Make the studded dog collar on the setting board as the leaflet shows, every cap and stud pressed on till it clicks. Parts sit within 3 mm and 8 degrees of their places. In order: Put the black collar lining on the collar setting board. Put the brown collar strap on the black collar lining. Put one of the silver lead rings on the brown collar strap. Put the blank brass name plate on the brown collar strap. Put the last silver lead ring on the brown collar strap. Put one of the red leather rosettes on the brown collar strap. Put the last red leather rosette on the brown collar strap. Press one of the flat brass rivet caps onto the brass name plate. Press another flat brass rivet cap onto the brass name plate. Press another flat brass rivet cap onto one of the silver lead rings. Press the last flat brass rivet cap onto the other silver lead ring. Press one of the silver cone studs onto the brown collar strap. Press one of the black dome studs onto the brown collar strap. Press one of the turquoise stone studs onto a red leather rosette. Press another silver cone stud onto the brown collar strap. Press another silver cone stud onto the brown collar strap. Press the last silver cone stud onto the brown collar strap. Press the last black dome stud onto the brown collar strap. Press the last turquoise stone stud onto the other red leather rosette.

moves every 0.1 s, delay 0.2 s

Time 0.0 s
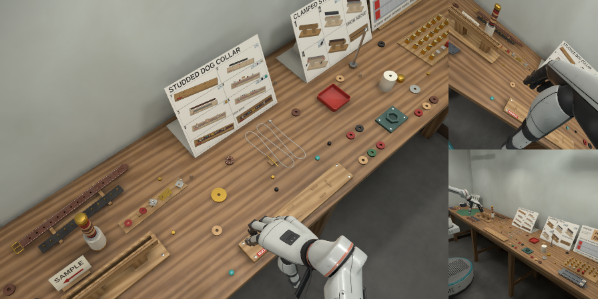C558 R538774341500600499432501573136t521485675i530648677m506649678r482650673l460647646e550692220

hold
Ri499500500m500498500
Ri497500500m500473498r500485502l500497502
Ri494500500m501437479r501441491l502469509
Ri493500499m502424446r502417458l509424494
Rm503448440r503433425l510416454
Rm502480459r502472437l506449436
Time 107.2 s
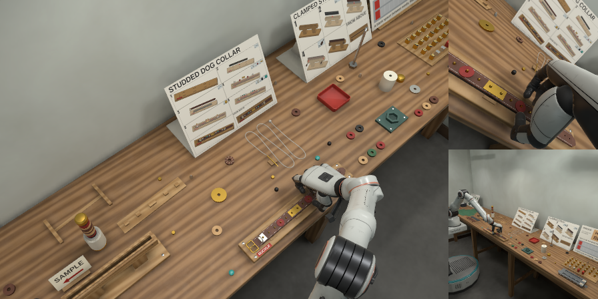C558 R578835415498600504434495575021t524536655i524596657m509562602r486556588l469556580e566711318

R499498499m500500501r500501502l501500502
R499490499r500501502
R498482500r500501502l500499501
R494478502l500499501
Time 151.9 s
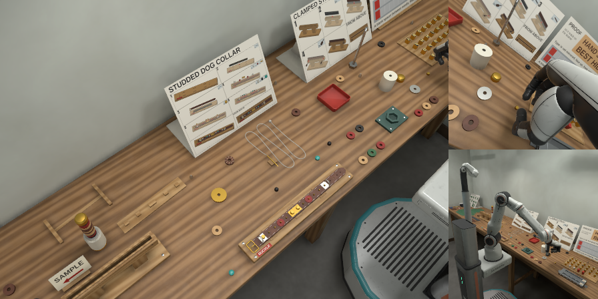C558 R728816553495600505435493576010t524545654i525589656m509561605r486557593l470556584e733691449

B500490500
B500494500
hold
hold
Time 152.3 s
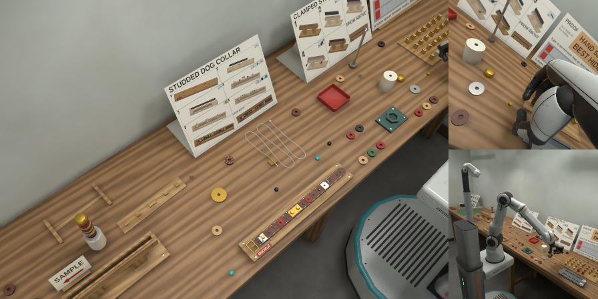C558 R732816556495600505435493576010t524545654i525589656m509561605r486557593l470556584e737691452

hold
hold
R496507508
R491515517
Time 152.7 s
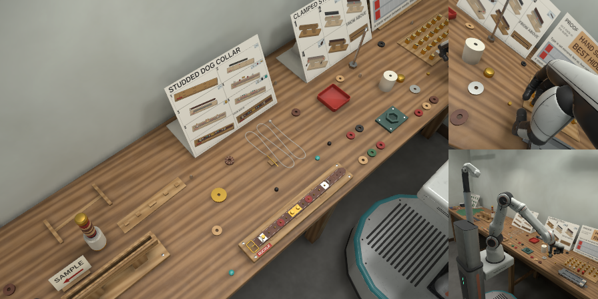C558 R732816556495600505435493576010t524545654i525589656m509561605r486557593l470556584e737691452

R488523524500499500500
R487527526
R491528519
R496523508
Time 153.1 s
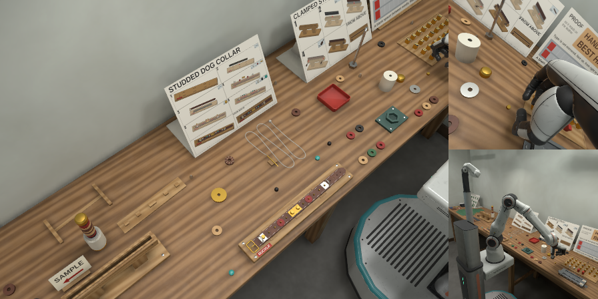C558 R727825565495600504434494575010t524545654i525589656m509561605r486557593l470556584e738696465

R499512502
hold
hold
hold
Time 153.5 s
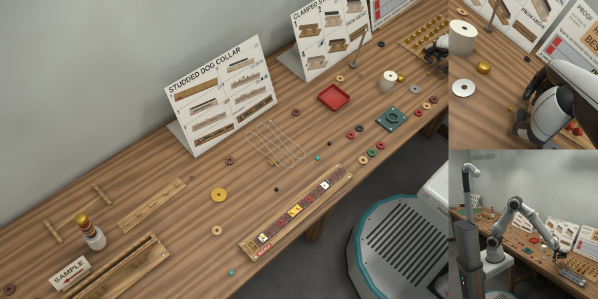C558 R726832568495600505434493575010t524545654i525589656m509561605r486557593l470556584e739699470

hold
hold
R497508498
R494516496
R493520495
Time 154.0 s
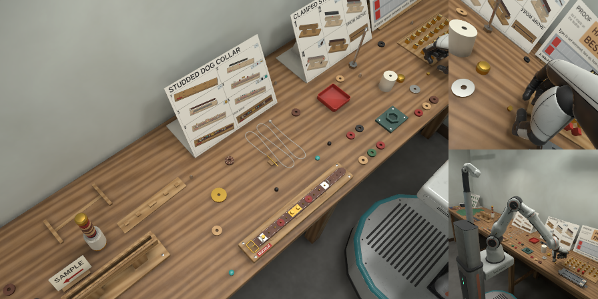C558 R726832568495600505435493575010t524545654i525589656m509561605r486557593l470556584e739699470

R495518497
R497516498
R499513499
R500506499
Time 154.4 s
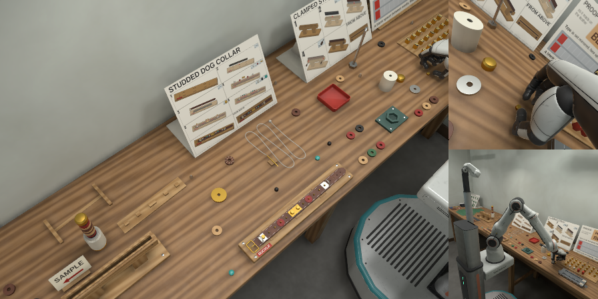C558 R724840566495600505435493575010t524545654i525589656m509561605r486557593l470556584e739702475

R500501499
Rt500500501
hold
Rt500501501i500497500
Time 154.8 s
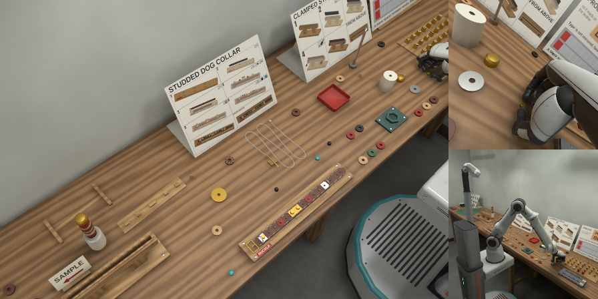C558 R724842566495600505435493575009t524545654i525589656m509561605r486557593l470556584e739702476

R499499499t500504501i501495500
R499498499
Rt500503500i500495500
Rt500503500i500495500
Ri500495500
Rt500503500i501495500
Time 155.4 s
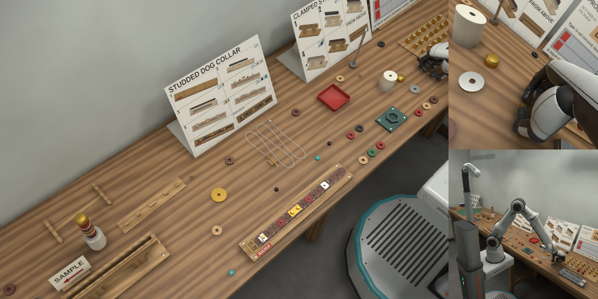C558 R724842566495600505435493575002t524549655i525584657m509561605r486557593l470556584e739702475

Rt500503500i501495500
Rt500500499i500499499
Rt500502498i500497497m500500498r500500499l500500499
Rm500500496r500500496l500500496
Rt501504499i501496499m500500495
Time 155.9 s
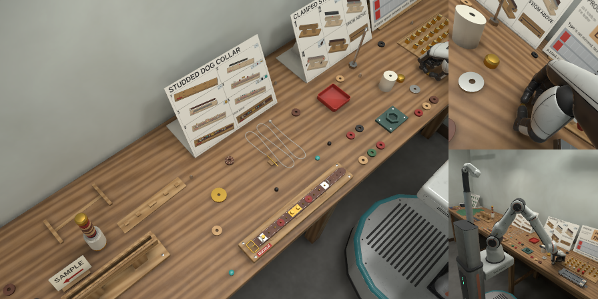C558 R724842566495600505435493575000t524551655i526580657m509562605r486557593l470556584e739702475

Rm500500495r500500496l501501496
R500498500m500500495r500500496l501501497
R500490499t501506498i501495498m500500496r500501496l501501497
R500481499m500500496r500501496l500501497
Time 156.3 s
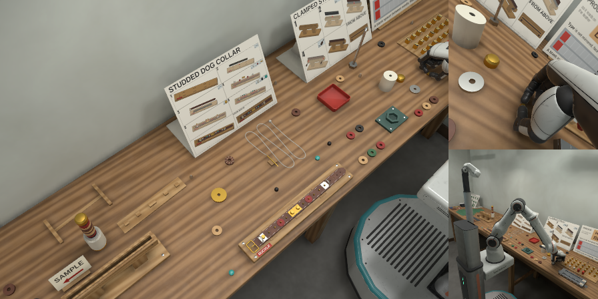C558 R724842566495600505435493575000t524551655i527579657m509562599r486557588l470557579e739702475

R499474499t501507497i501494497m500500496r500501496l500501497
R498473498m500500496r500501496l500501497
R494473497m500501496r500501497l500501497
R490475494
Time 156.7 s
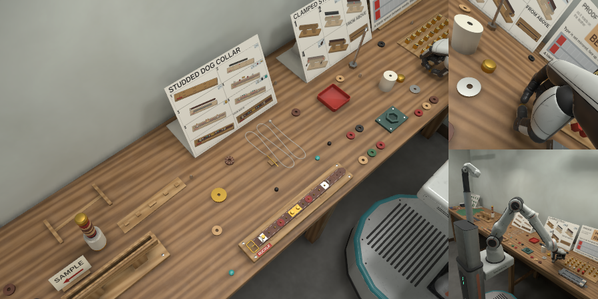C558 R723832566495600506435492575000t525552655i527579657m509562593r486558583l469558575e738698469

R484478491m500502498r499502498
R477481488
R466482483500501500500
R457481478
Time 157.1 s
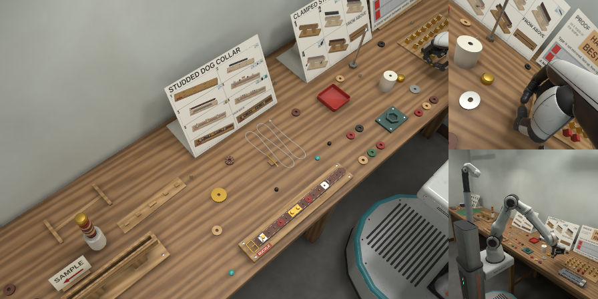C558 R718824563495600506435493575000t525552655i527579657m509564590r486560580l469559573e734694460

R453481475
R452481475
R453481476499501500500
R453481476
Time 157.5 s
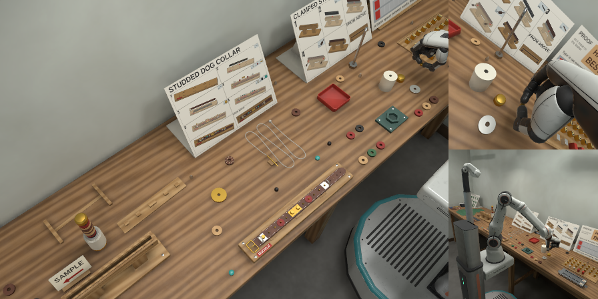C558 R700816554496600506436493576000t525552655i527579657m509564590r485560580l469559573e729690446

R452480475500501501500
R453481475
R454481476
R457482477499501502500
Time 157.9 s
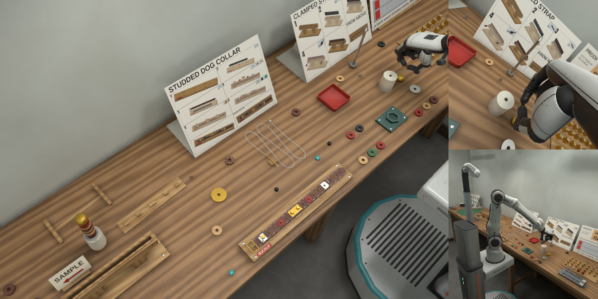C558 R679808543497600506437493577000t525552655i527579657m509564590r485560580l469559573e728688433

R458482478
R459483479
R460485477
R462488475499501501500
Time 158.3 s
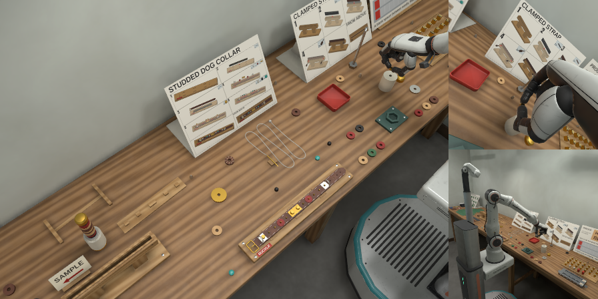C558 R661800534496600506438493578000t525552655i527579657m509564590r485560580l469559573e730688427

R462490472
R462493467
R462497463499501501500
R464502458
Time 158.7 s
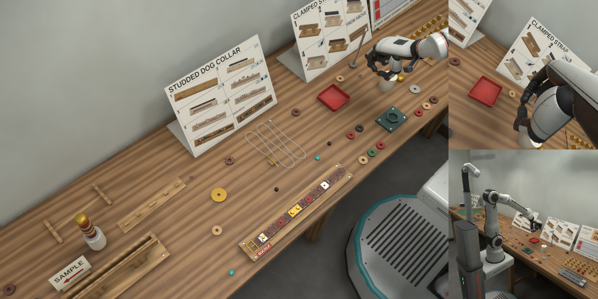C558 R644796522497600506439493579000t525552655i527579657m509564590r485560580l469559573e732688426

R467506455499501501500
R472510453499501501500
R475514452499501501500
R478517451
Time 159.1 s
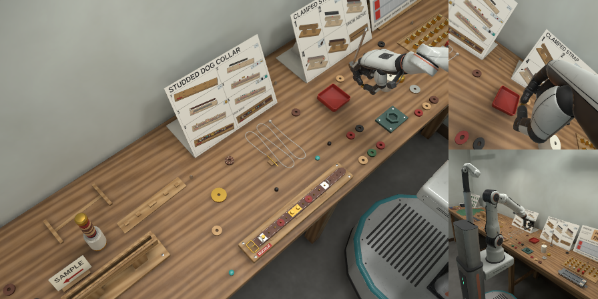C558 R629797504497600507441493580000t525552655i527579657m509564590r485560580l469559573e732688427

R480520450
R481520451498501500500
R481520450
R481519451498501500500
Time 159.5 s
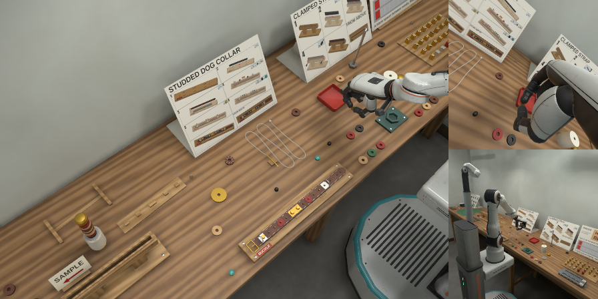C558 R619804483496600507442492581000t525552655i527579657m509564590r485560580l469559573e728688429

R481519451
R481519452
R482519452499501500500
R481519451
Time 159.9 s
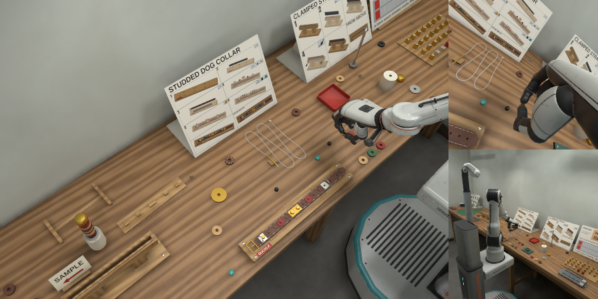C558 R610812461496600507443492582000t525552655i527579657m509564590r485560580l469559573e717689429

R481518452498501500500
R481518452
R483518454
R488517467
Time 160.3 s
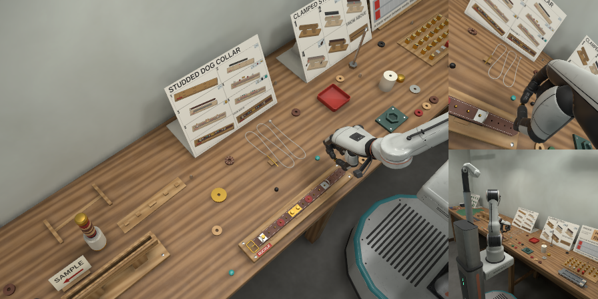C558 R602820440496600507445492583000t525552655i527579657m509564590r485560580l469559573e702692423

R493515482499500500500
R497509493t502507496i500494497m500500499r500501499l500501499
hold
R501499501
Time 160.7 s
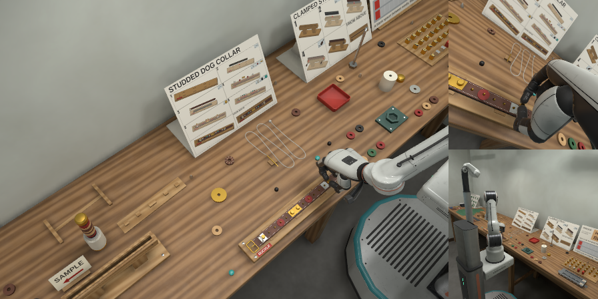C558 R597828427497600507445492583000t525552655i527579657m509564590r485560580l469559573e694696419

hold
hold
hold
hold
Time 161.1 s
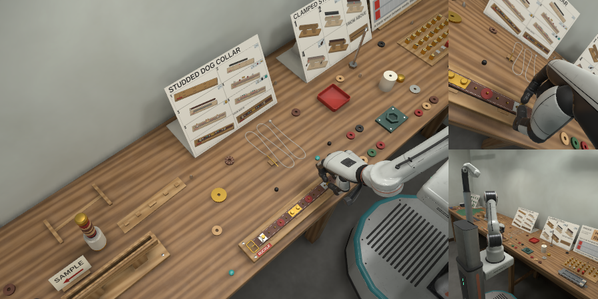C558 R597828427497600506445493583000t526551655i526579657m509564589r486561579l468560572e694696419

R502499501
hold
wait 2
R499505502
R497511504
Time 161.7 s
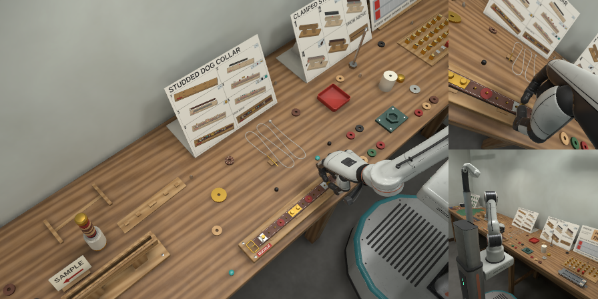C558 R597828427496600506445493583000t526551655i526579657m509564589r486561579l468560572e695696419

R497512505
R499510505
R500507503
R501505502
